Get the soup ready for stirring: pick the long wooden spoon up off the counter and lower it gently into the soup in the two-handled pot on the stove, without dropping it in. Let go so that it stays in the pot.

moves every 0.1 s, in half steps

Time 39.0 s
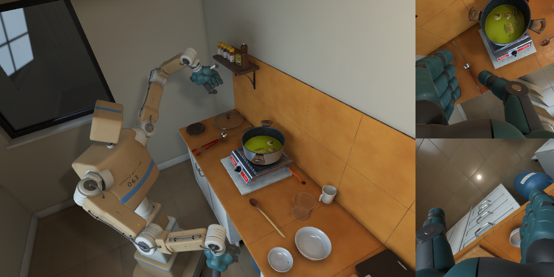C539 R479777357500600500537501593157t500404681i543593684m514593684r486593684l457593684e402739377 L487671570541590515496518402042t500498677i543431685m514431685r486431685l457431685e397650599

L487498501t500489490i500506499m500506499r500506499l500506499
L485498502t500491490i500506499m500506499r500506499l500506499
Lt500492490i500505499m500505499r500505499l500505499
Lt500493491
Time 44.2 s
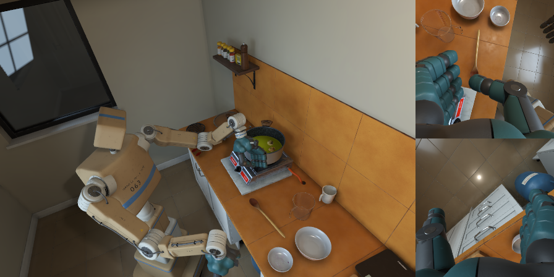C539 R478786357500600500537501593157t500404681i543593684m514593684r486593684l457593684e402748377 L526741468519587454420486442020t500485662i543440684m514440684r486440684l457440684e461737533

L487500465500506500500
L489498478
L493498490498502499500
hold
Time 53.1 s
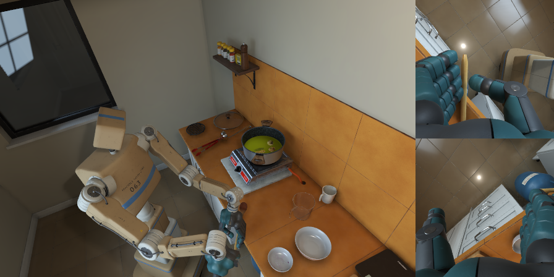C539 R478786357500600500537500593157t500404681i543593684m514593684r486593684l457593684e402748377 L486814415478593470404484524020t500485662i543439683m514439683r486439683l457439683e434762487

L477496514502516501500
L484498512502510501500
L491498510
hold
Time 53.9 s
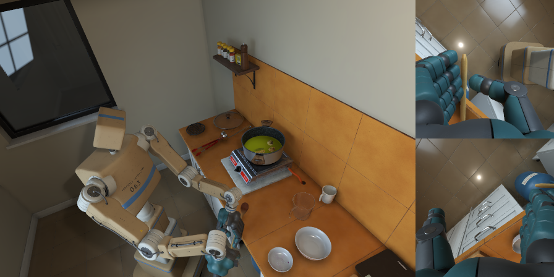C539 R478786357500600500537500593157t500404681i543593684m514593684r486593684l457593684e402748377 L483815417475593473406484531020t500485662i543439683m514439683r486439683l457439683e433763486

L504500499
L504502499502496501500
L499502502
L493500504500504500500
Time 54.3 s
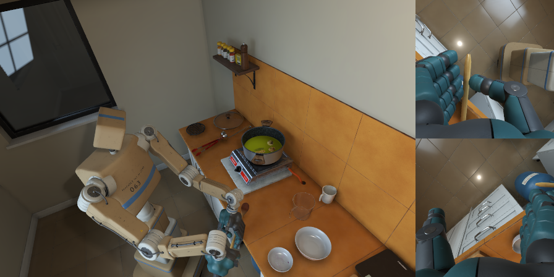C539 R478787357500600500537500593157t500404681i543593684m514593684r486593684l457593684e402748377 L484816416475593474406482528020t500485662i543439683m514439683r486439683l457439683e435761485

L489502509500506500500
L489500509500506500500
L487500509500506500500
L487500509500506500500
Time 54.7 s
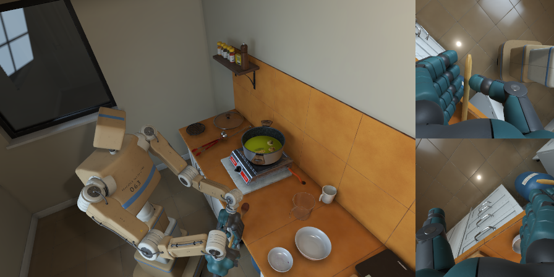C539 R478787357500600500537500593157t500404681i543593684m514593684r486593684l457593684e402748377 L482817418473593476407482533020t500485662i543439683m514439683r486439683l457439683e434762486

L487500511500508500500
L489498509500508500500
L489500509500506500500
L489500509500506500500
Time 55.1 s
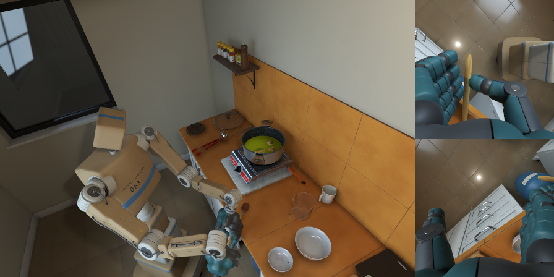C539 R478787357500600500537500593157t500404681i543593684m514593684r486593684l457593684e402748377 L480817419472593477409482538020t500485662i543439683m514439683r486439683l457439683e433763486

L490502507
L492504506
L493506504500502500500
L495508503
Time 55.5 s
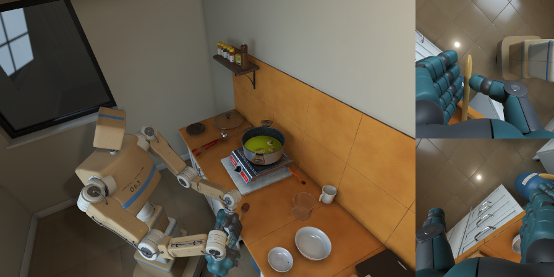C539 R478786357500600500537500593157t500404681i543593684m514593684r486593684l457593684e402748377 L479819420472593478410482540020t500485662i543439683m514439683r486439683l457439683e432764486

L495508503
L495506505
L495506505
L495506503
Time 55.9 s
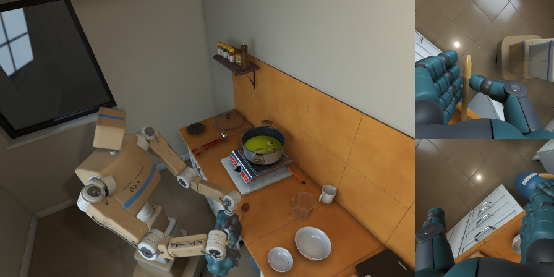C539 R478786357500600500537500593157t500404681i543593684m514593684r486593684l457593684e402748377 L479822420472593478410482539020t500485662i543439683m514439683r486439683l457439683e431764486

L495508505
L495508505
L495506505
L495506505
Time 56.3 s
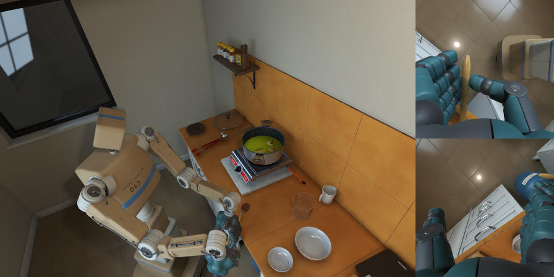C539 R478786357500600500537500593157t500404681i543593684m514593684r486593684l457593684e402748377 L478824420472593478410482539020t500485662i543439683m514439683r486439683l457439683e431765486

L495504505
hold
L497498503
hold
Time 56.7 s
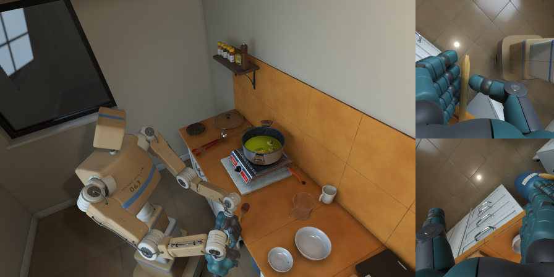C539 R478786357500600500537500593157t500404681i543593684m514593684r486593684l457593684e402748377 L478825420472593478410482539020t500485662i543439683m514439683r486439683l457439683e430765486

hold
hold
hold
L498494506
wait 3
Li500516500m500516500r500516500l500516500
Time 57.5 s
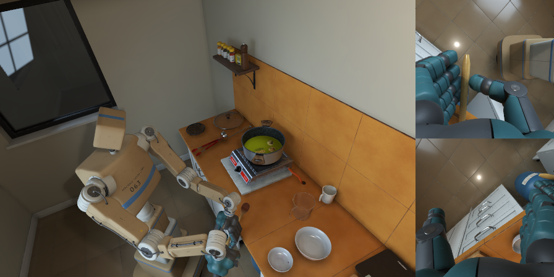C539 R478786357500600500537500593157t500404681i543593684m514593684r486593684l457593684e402748377 L478825420472593478410482539020t500485662i543440683m514440683r486440683l457440683e430765487

Li500515500m500515500r500515500l500515500
Li500514500m500514500r500514500l500514500
Li500512500m500512500r500512500l500512500
Li500511501m500511501r500511501l500511501
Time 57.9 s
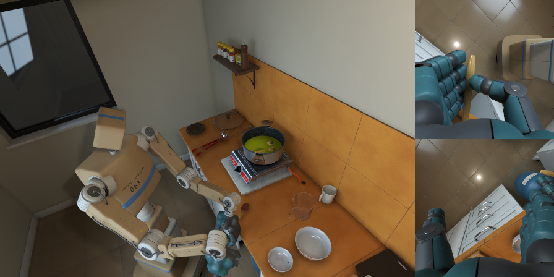C539 R478786357500600500537500593157t500404681i543593684m514593684r486593684l457593684e402748377 L478825420472593478410482539002t500485662i543457684m514457684r486457684l457457684e430765486

Li500511500m500511500r500511500l500511500
Li500510500m500510500r500510500l500510500
Lt500499499i500511500m500511500r500511500l500511500
Lt500497498i500511500m500511500r500511500l500511500
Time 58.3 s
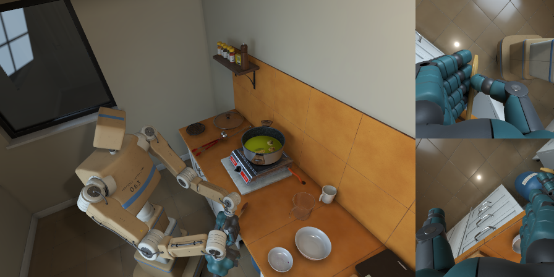C539 R478786357500600500537500593157t500404681i543593684m514593684r486593684l457593684e402748377 L478825420472593478410482539000t500488664i543466685m514466685r486466685l457466685e430765486

Lt500495496i500512499m500512499r500512499l500512499
Lt500491493i500514497m500514497r500514497l500514497
Lt500487489i500516496m500516496r500516496l500516496
hold
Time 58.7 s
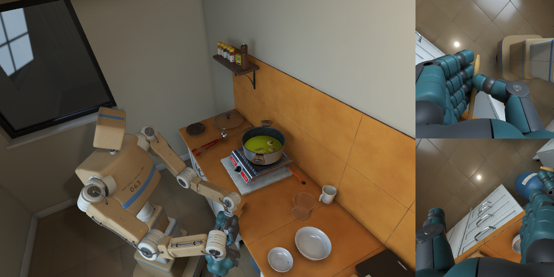C539 R478786357500600500537500593157t500404681i543593684m514593684r486593684l457593684e402748377 L478825420472593478410482539000t500490665i543470685m514470685r486470685l457470685e430765486

L497490503t500493495i500506498m500506498r500506498l500506498
L497482503t500490493i500508497m500509497r500508497l500508497
L496474505i500510497m500510497r500510497l500510497
L496466505i500512496m500512496r500512496l500512496
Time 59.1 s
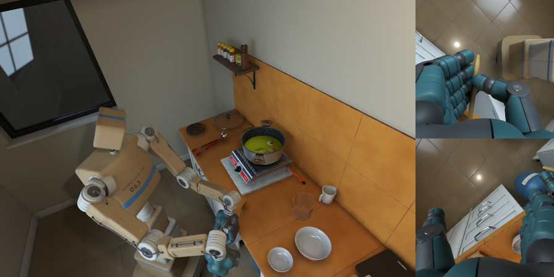C539 R478787357500600500537500593157t500404681i543593684m514593684r486593684l457593684e402748377 L478821420472593478410482539000t500490665i543470685m514470685r486470685l457470685e430765487

L498456506i500514496m500514496r500514496l500514496
L500448508i500516495m500516495r500516495l500516495
L505450518
L511456526
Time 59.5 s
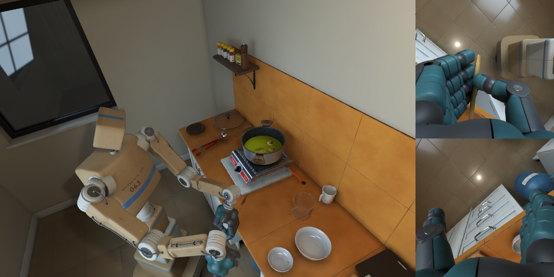C539 R478787357500600500537500593157t500404681i543593684m514593684r486593684l457593684e402748377 L479811423472593478410483539000t500491666i543471685m514471685r486471685l457472685e432765487

L513464529
L509472526
L504482516
hold
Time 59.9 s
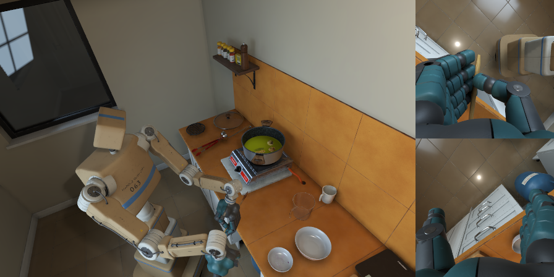C539 R478786357500600500537500593157t500404681i543593684m514593684r486593684l457593684e402748377 L482807426472593477410482539000t500491666i543472684m514472685r486472685l457472684e434764490

hold
hold
hold
hold
L515478500501492498500
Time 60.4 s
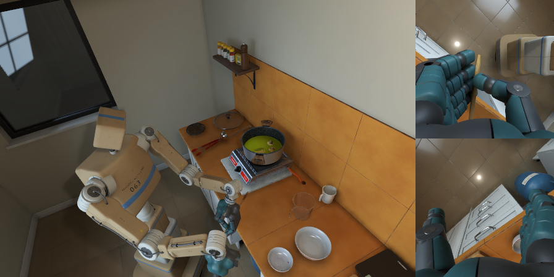C539 R478786357500600500537500593157t500404681i543593684m514593684r486593684l457593684e402748377 L482806426472593477410482539000t500491666i543472684m514472684r486472684l457472684e435764490

L532458497504484495500
L547442495506478493500
L555434495506474493500
L565426499505472491500
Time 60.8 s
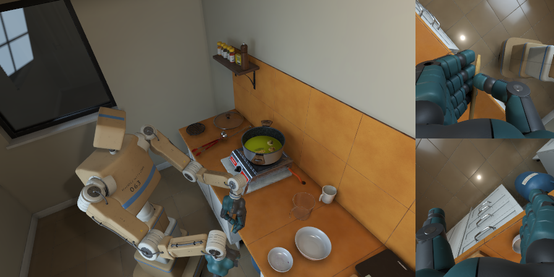C539 R478787357500600500537500593157t500404681i543593684m514593684r486593684l457593684e402748377 L494794424480595477403485521000t500491666i543472684m514472684r486472684l457472684e441755489

L569422507505470491500
L570420511503470488500
L570422516502470486500
L568426523500472485500
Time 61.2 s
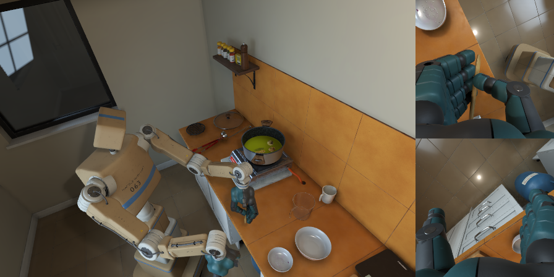C539 R478786357500600500537500593157t500404681i543593684m514593684r486593684l457593684e402749377 L510778426494597477400493498000t500491666i543472684m514472684r486472684l457472684e450742489

L568426532500472484500
L570430538499474483500
L569432542497476482500
L568436548495476480500
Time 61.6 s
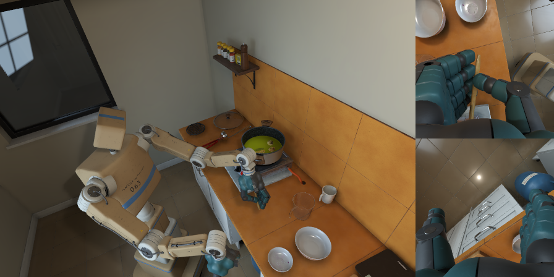C539 R478787357500600500537500593157t500404681i543593684m514593684r486593684l457593684e402749377 L527763434510596476402505479000t500491666i543472684m514472684r486472684l457472684e455733493

L568438552493476479500
L567442558493476479500
L565444564493478479500
L562450567491480479500
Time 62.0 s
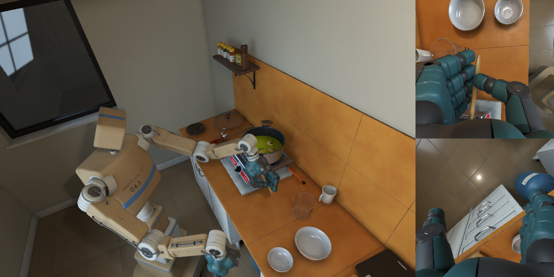C539 R478786357500600500537500593157t500404681i543593684m514593684r486593684l457593684e402749377 L543751447529592474409518462000t500492666i543472684m514472684r486472684l457472684e460729501

L561454571492480477500
L560458575492480477500
L559460577489480478500
L559466579488482478500
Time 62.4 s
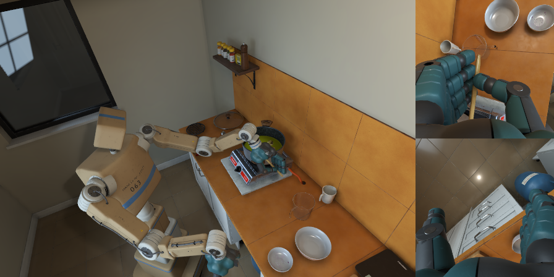C539 R478786357500600500537500593157t500404681i543593684m514593684r486593684l457593684e402749377 L558742463548584473420529447000t500492666i543472684m514472684r486472684l457472684e462730513

L556470582488482476500
L553472584488482476500
L555476586486482477500
L554482588486484477500
